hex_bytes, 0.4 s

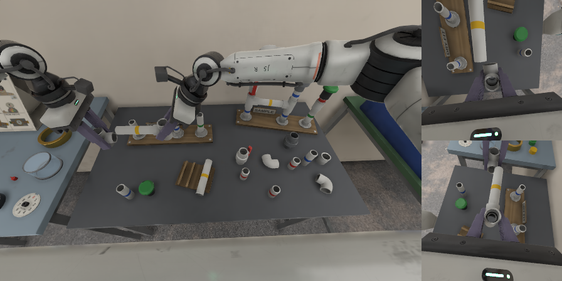R -157 394 317, -60 80 -3, -4 1 100, 33. L -332 410 294, 11 99 -1, 10 -2 -99, 33. Base. Head -2 54. Camera 570, 0 81 58, 100 0 0

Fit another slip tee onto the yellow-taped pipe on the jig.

800800800800800800D2D7CD73F7AA7EE80C894D2D800800800800800
